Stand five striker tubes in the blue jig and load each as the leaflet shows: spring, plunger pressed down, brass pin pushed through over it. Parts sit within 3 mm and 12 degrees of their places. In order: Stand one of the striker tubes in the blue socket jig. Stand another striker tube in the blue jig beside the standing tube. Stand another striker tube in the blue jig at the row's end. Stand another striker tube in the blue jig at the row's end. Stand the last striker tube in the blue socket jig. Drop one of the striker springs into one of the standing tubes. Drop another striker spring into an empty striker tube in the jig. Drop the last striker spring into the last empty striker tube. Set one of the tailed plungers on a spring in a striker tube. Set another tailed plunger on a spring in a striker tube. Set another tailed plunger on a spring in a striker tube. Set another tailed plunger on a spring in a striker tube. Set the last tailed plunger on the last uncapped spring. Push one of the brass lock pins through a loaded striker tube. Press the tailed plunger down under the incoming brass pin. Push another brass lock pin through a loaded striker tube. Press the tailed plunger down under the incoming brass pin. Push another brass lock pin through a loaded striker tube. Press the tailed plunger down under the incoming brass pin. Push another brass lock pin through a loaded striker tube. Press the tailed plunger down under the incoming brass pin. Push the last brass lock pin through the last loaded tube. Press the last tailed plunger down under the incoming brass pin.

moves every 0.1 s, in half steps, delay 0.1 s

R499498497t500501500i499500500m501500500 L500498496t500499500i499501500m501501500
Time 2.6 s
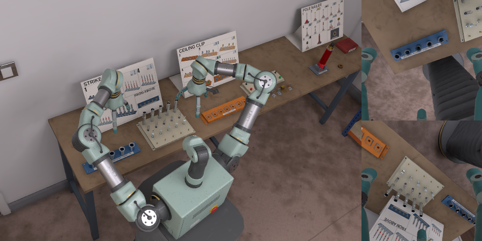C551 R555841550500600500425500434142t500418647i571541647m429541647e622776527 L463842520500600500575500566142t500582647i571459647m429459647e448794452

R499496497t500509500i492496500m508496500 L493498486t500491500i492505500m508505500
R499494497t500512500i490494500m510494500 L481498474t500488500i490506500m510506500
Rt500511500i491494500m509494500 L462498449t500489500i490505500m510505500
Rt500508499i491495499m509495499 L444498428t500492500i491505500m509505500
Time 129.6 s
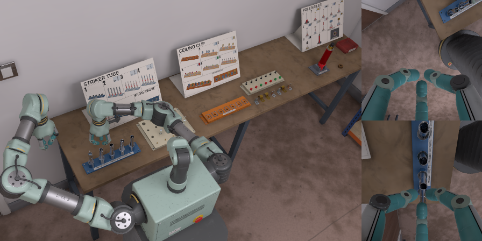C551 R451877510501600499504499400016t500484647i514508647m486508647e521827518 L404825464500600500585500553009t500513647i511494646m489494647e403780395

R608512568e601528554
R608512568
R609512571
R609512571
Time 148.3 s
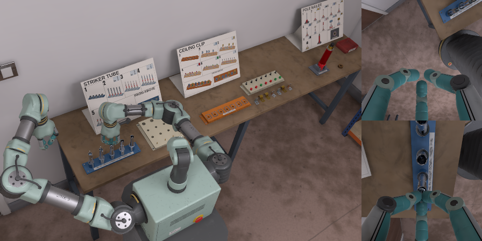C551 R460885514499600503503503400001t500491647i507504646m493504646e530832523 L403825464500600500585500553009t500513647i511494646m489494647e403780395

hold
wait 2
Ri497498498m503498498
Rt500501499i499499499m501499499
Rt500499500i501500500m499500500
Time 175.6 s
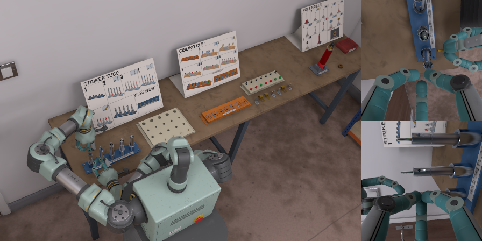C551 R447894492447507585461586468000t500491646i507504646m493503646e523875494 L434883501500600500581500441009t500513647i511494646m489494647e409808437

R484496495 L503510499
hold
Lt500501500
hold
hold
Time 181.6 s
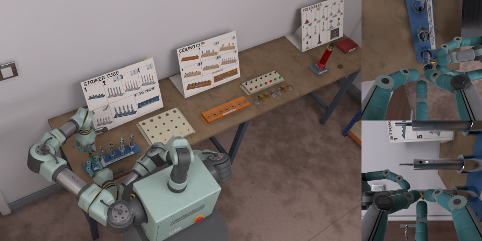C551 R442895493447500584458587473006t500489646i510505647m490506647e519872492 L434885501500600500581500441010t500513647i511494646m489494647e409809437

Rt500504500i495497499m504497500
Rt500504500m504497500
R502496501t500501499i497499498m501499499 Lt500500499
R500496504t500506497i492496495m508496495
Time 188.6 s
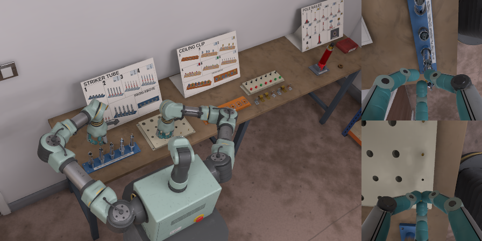C551 R523904543495600508504508400000t500492647i506503647m492505647e596846531 L446879509500600500581500441009t500513646i511494646m489494647e416806446

R424488437539500525500
R423488436539500525500
R424488437539500525500
R424488437539500525500e422552485
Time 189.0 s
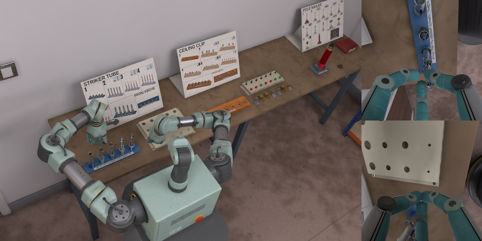C551 R509902533482594530501531405000t500491646i506503647m492505646e588851531 L446879509500600500581500441009t500513646i511494646m489494647e416806446

R424488437539500525500
R426486438539500525500
R428486442540500526500m503497498
R430488443540500526500
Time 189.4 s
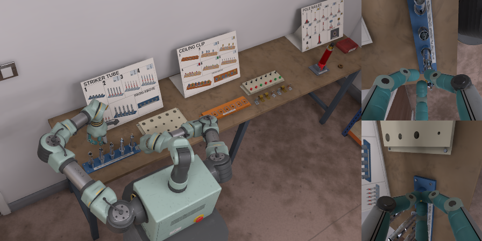C551 R496900522468580551495552415000t500491646i506503647m492505646e574860528 L446879509500600500581500441009t500513646i511494646m489494647e416806446

R433488445539500525500
R435488446539500525500
R437488447539500525500
R437488447540500526500m505497497
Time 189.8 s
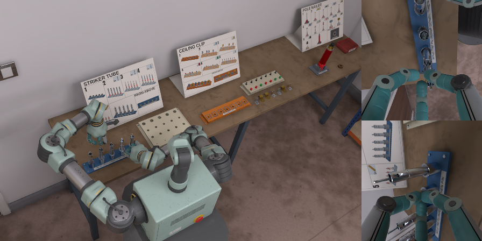C551 R483898513457560568485569429000t500491646i506503647m492504647e560871519 L446879509500600500581500441009t500513646i511494646m489494647e416806446

R437488447540500526500
R436488449539500525500 L501500498
R437490454538500522500e427506458 L501508498
R437492461538500522500 L501518498
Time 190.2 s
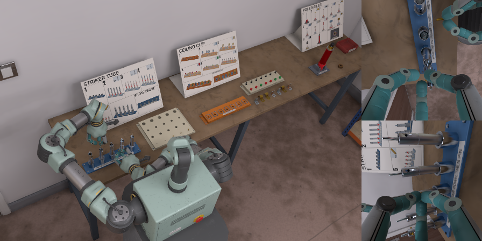C551 R471896505450535579473581448000t500491646i506503647m492504646e548879509 L446879509500600500581500441009t500513646i511494646m489494647e416806446

R441496474535500523500 L501522498
R445498481530498520500 L501522498
R455498488523498515500t500504498 L502520497
R468498491518498512500i495497497 L504516498
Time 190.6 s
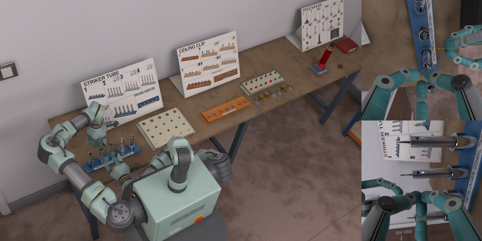C551 R460895499447510585462586466000t500491646i506503647m492504646e536879502 L445883509500600500581500441009t500513646i511494646m489494647e416808447

R482498495 L504510498
hold
L503500499t500501501
hold
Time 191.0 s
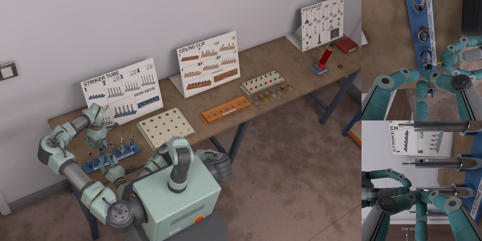C551 R455894498447500585458586473000t500491646i506503647m492504646e532878499 L445885508500600500581500441009t500512646i511494646m489494647e416810447

hold
hold
hold
R504498500 L504498500
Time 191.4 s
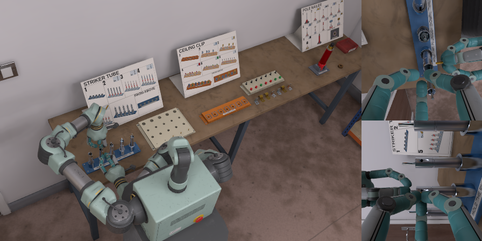C551 R455894498446500584458586473000t500491646i506503647m492504646e532878499 L445885508500600500581500441009t500513647i511494646m489494647e416810447

hold
hold
hold
hold
R503500499 Lt500501500
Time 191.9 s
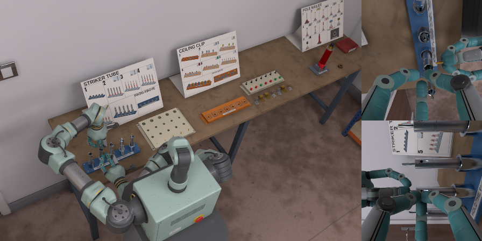C551 R455894499446500584458586473000t500491646i506503647m492504646e532878499 L446885509500600500581500441009t500513647i511494646m489494647e416810447

R503500502
R502500504
R500498504
R500498504
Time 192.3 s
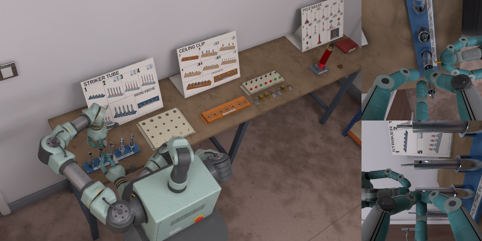C551 R455895499446500584458586473000t500491646i506503647m492504646e532878500 L446885509500600500581500441009t500513646i511494646m489494647e416810447

R498498503
R500496504 Lt500501501
R500496504
R500496504
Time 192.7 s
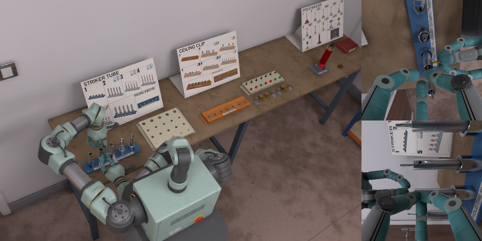C551 R454895500446500584458586473000t500491646i506503647m492504646e532878500 L446885509500600500581500441010t500513647i511494646m489494647e416810447

hold
hold
hold
hold
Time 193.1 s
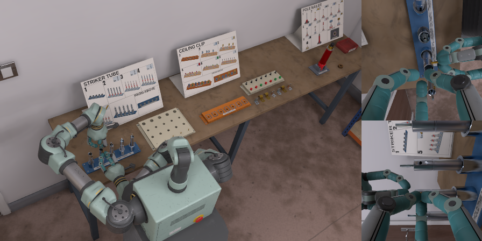C551 R454895501446500584458586473000t500491646i506503647m492504646e532877500 L446885509500600500581500441010t500513647i511494646m489494647e416810447

R500498500
R498498499t499505498i496498498m505496497
hold
R499498502
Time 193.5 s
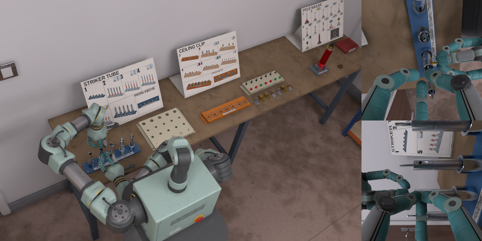C551 R454895501446500584458586473000t500491646i506503647m492504646e531877500 L446885509500600500581500441010t500513647i511494646m489494647e416810447

R500498504 Lt500500499
R497496508
R497496508
Lt500501501
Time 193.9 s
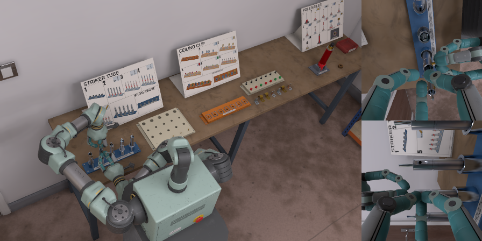C551 R453895502446500584458586473000t500492646i506503647m492504646e531876501 L446885509500600500581500441009t500512646i511494646m489494647e416810447

R501498503
hold
hold
hold
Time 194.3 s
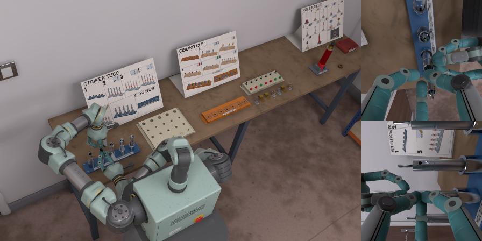C551 R453895502446500584458586473000t500492646i506503647m492504646e531876501 L446885509500600500581500441009t500513646i511494646m489494647e416810447

Rt500502499i498499499m503498499
Rt500500499i499500500m501500500 Lt500502501
Rt500498500i501501500m499501500
Rt500497500i503501500m498501500
Rt500497500i503502500m497502500
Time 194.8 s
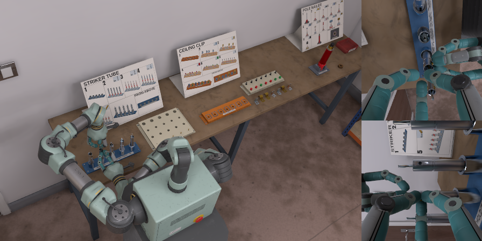C551 R453895502446500584458586473003t500490646i507504647m491504647e531876501 L446885509500600500581500441009t500513647i511494646m489494647e416810447

hold
Ri503502500
R503496499
R504496498
R505496492
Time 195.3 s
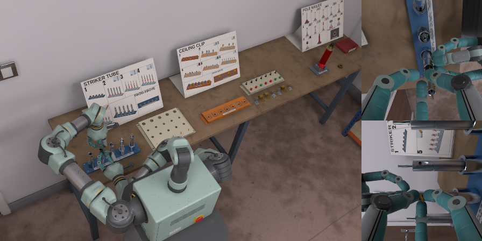C551 R453895502446500584458586473009t500487646i511506647m489506647e531876501 L446885509500600500581500441010t500514647i511494646m489494647e416810447

R507498490 Lt500500501
R507498490 Lt500499500
R504498493 Lt500500499
hold
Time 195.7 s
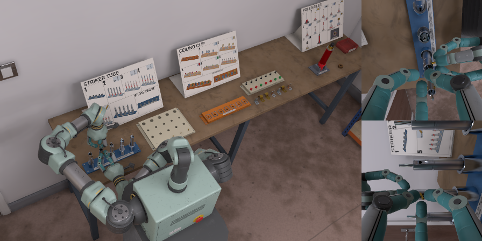C551 R453895501446500584458586473010t500487646i511506647m489506647e531877500 L446885509500600500581500441009t500513647i511494646m489494647e416810447

Lt500501500
hold
Lt500501501
hold
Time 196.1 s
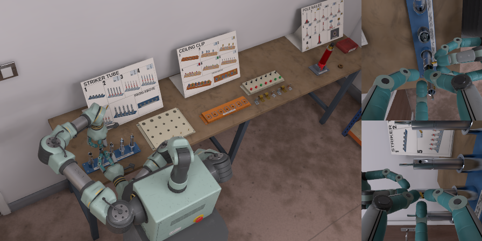C551 R453895501446500584458586473010t500487646i511506647m489506647e531877500 L446885509500600500581500441009t500513646i511494646m489494647e416810447

Rt500504501i495497500m505498500
hold
Rt500505500i494497499m505497500
Rt500506499i495497499m505497499
Rt500505498i494497497m505497497
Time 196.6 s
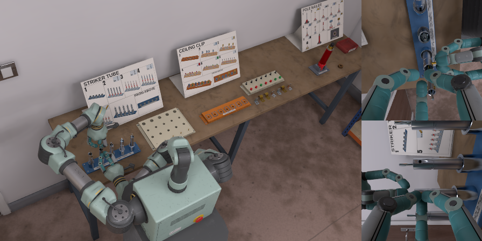C551 R453895501446500584458586473000t500492647i507504647m493504647e531877500 L446885509500600500581500441009t500513646i511494646m489494647e416810447

R502496501t500509495i488493493m511494493 Lt500501501
R502496504t500505497i492495495m507496496
R500496507
R500496507e492486509
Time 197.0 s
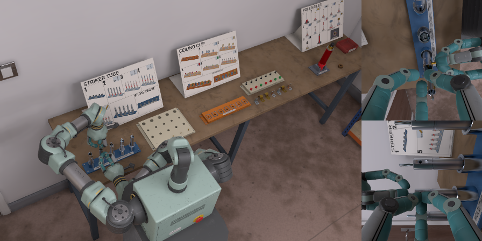C551 R453895501446500584458586473000t500494646i505503646m495503646e531877500 L446885509500600500581500441009t500513647i511494646m489494647e416810447

R501498506t500506497
Rt500507497i491495495m509495495
R502498501t500508496i489494493m510495494
Rt500509495i487493492m511494493
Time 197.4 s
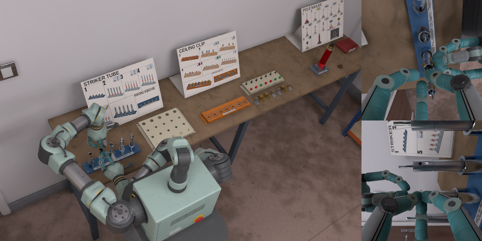C551 R453895502446500584458586473000t500494647i506503647m494502646e530875501 L446885509500600500581500441010t500513647i511494646m489494647e416810447

Rt500510495i486492491m512494492
Rt500511494i485491490m513493491
Ri484491490m514492491
Rt500512493i483490489m515491490 Lt500500499
Rt500511494i485491490m513492491 L503490499
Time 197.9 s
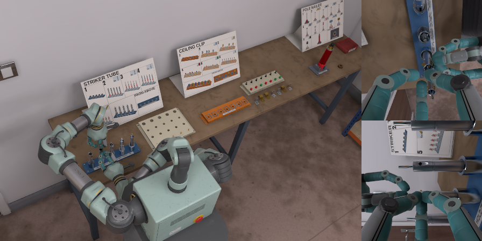C551 R453895502446500584458586473000t500494647i506503647m494503647e530875501 L446885509500600500581500441010t500513647i511494646m489494647e416810447

Rt500503497i494496495m505497496 L503476499
R508496491t500494499i504502498m496502499 L508462503
R517496478t500492500i507504499m493504500 L519456508t500501501
R534496474495500497500 L536464518t500500501
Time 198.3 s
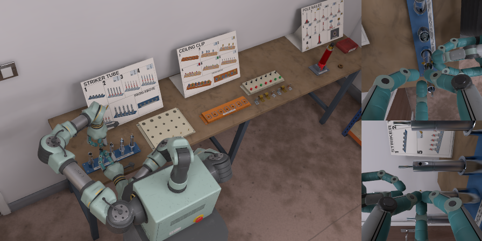C551 R453895502446500584458586473000t500492646i507504646m493503646e531876501 L446882509500600500581500441009t500513646i511494646m489494647e416808447

R549494487485500490500m496503501 L554482528
R565492506475500484500 L559496531
R575490527468502479500 L553504529
R584492540463502476500e577490555 L536502521
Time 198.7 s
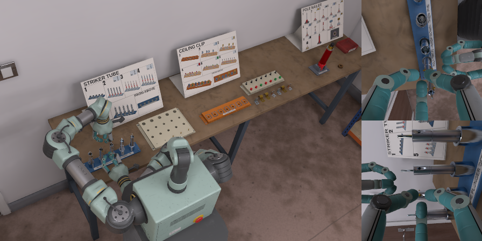C551 R460895499447510584462586466013t500485647i512507646m487507647e537879502 L453878513500600500581500441009t500513647i511494646m489494647e421806452

R587496549461500475500 L520500510
R587498557461500475500 L509498501
R588502559461500475500
R588504562461500475500e593440570
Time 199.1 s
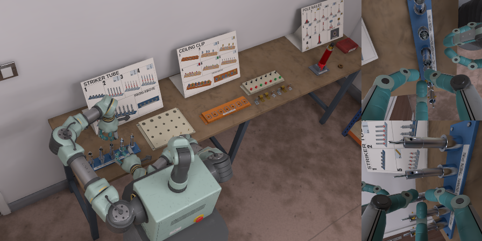C551 R476895508450537579475581446014t500485647i513507646m487507647e552877513 L458879516500600500581500441009t500513647i511494646m489494647e424806455

R588504562460500477500e596422572
R587504564460502477500e599410569
R587504564461502475500e602408559
R587504564460500474500e607410545
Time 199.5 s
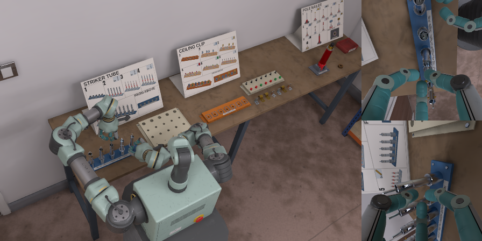C551 R491897519458562567486568428014t500485647i513507646m487507647e569865525 L458879516500600500581500441009t500513647i511494646m489494647e424806455

R587504561460500474500
R584502562459500476500
R582502561459500476500
R580500561460500477500
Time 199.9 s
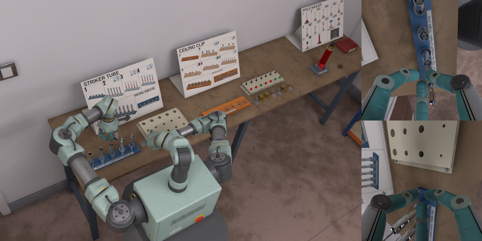C551 R507899530470582549496550414014t500485647i513507646m487507647e588851531 L458879516500600500581500441009t500513647i511494646m489494647e424806455

R580502561461500475500
R581502559461500475500
R580502561460500474500
R579506558460500477500
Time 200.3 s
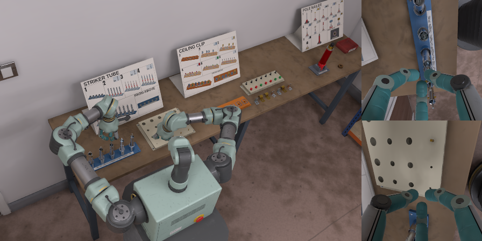C551 R522901541483595527502528404014t500485647i513507646m487507647e602841531 L458879516500600500581500441009t500513647i511494646m489494647e424806455

R576512556462500478500
R562526545470500480500
R539544528480500487500
R520556510
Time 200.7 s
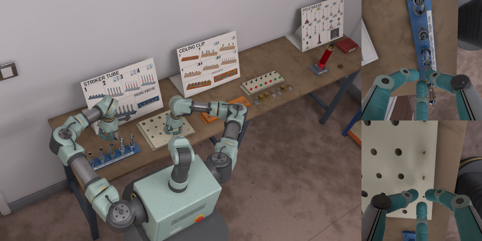C551 R536903551497600505504505400014t500485647i513507646m487507647e606837531 L458879516500600500581500441009t500513647i511494646m489494647e424806455

R508554503498500496500
R501538498
R499520497
R499506497500500500500
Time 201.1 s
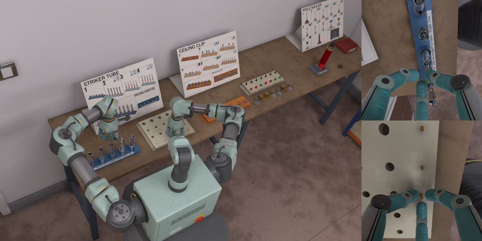C551 R538913553500600500504500400014t500485647i513507646m487507647e604841531 L458879516500600500581500441009t500513647i511494646m489494647e424806455

hold
R499496497
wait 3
R498496496 L496498495
R496496495
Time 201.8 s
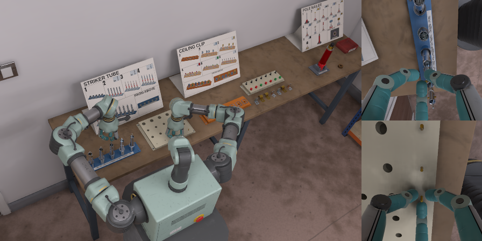C551 R538914553500600500504500400014t500485647i513507646m487507647e604842530 L458879516500600500581500441009t500513647i511494646m489494647e424806455

hold
hold
R499496497
hold
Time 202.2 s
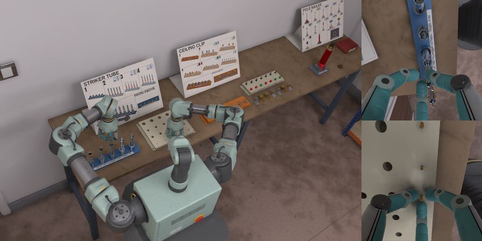C551 R538914552500600500504500400014t500485647i513507646m487507647e604842531 L457879516500600500581500441009t500513647i511494646m489494647e424806455

Rt500504500i497498500m504498500
Rt500505500
Rt500505500i496498500m505497500
Rt500505500i496498500m505497500
Rt500505500i496498500m505497500
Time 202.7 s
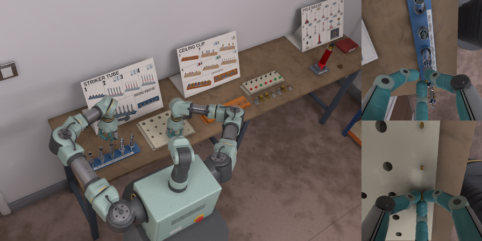C551 R538914552500600500504500400005t500490647i510506646m491505647e604842531 L457879516500600500581500441009t500513647i511494646m489494647e424806455

Rt500505500i496498500m504497500
Rt500502498i497498498m504498497
Rt500504497i494496496m507496495
R499496497
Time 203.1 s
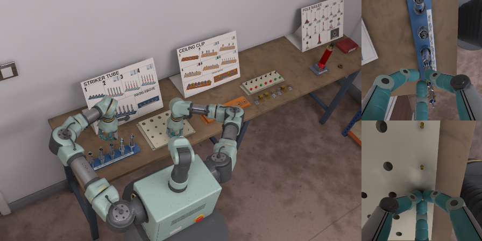C551 R538914552500600500504500400001t500492647i508505647m493504647e604842531 L457879516500600500581500441009t500513647i511494646m489494647e424806455

R499482497i495497497m505497497
R499466497
R496452495502500501500 L500496496
R490448489505500503500
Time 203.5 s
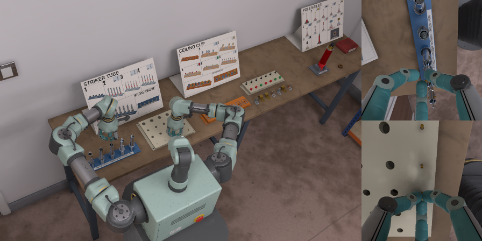C551 R538911552500600500504500400000t500492647i508504647m494503647e604840531 L458879516500600500581500441009t500513647i511494646m489494647e424806455

R471456474515500510500
R453470458526500515500
R436482444533500519500
R428486439535500523500
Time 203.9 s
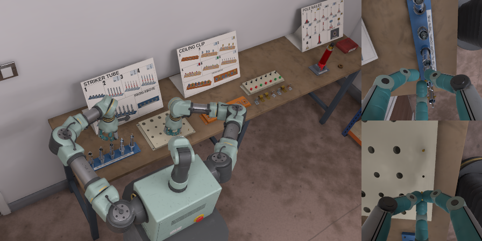C551 R532904548494599511504511401000t500492647i508504646m494503647e605838531 L458879516500600500581500441009t500513647i511494646m489494647e424806455

R424488437537500524500
R424488437539500525500
R424488437540500526500
R424488437540500526500
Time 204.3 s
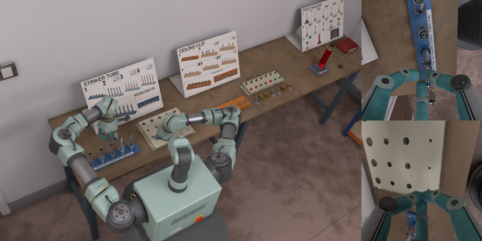C551 R519902538480592533500534406000t500492647i508504646m494503647e600842531 L458879516500600500581500441009t500513647i511494646m489494647e424806455

R426488438539500525500
R428486439539500525500
R430486443539500525500
R432488444539500525500
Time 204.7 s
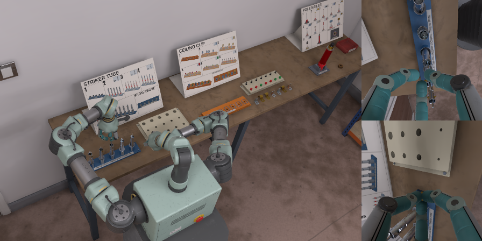C551 R505900528467578553494555416000t500492647i508504646m494503647e588851531 L458879516500600500581500441009t500513647i511494646m489494647e424806455

R433488445539500525500
R435488446539500525500
R437488447541500524500
R437488447541500524500
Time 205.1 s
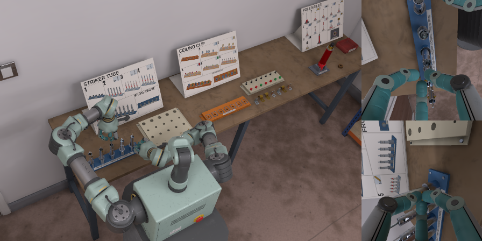C551 R493898520456557569484571431000t500492647i508504646m494503647e573865525 L457879516500600500581500441009t500513647i511494646m489494647e424806455

R437488447540500526500
R437488450539500525500 L501500498
R437490457539500525500e426526459 L501508498
R439494463537500524500e427514465 L501518498
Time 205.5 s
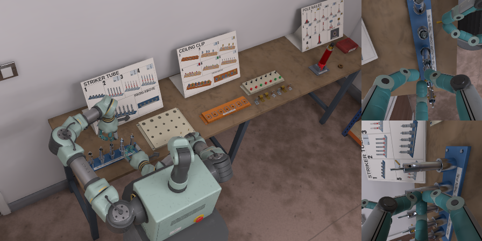C551 R481895511449532580472582450000t500492647i508504646m494503647e561877515 L457879516500600500581500441009t500513647i511494646m489494647e424806455

R439496472534500522500i494497497m505499498 L499522497
R444498480531500518500 L501522498
R454500487525500514500 L501518498
R466500490518500512500 L501516498
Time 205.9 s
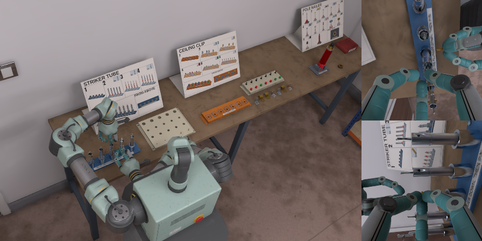C551 R470895507447508585461586468000t500492647i508505646m494504647e549880509 L457883516500600500581500441009t500513647i511494646m489494647e424808455

R483498494 L501510498
R493498496505498503500m505497497
hold
hold
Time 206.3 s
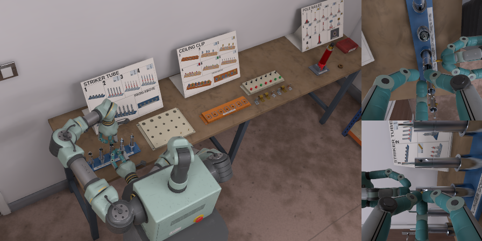C551 R467894506447500585458587473000t500492647i508505646m494504647e545880506 L457885516500600500581500441009t500513647i511494646m489494647e424810456

Lt500501500
hold
hold
R503498499
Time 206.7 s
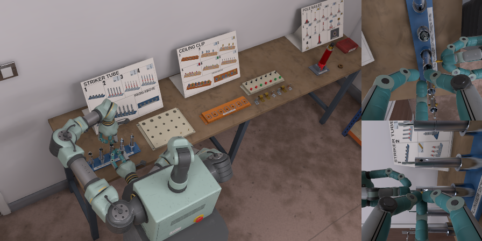C551 R467894506446500584458587473000t500492647i508505646m494504647e544880506 L457885516500600500581500441009t500513647i511494646m489494647e424810456

R504498500 L503500499
hold
hold
hold
R498498499
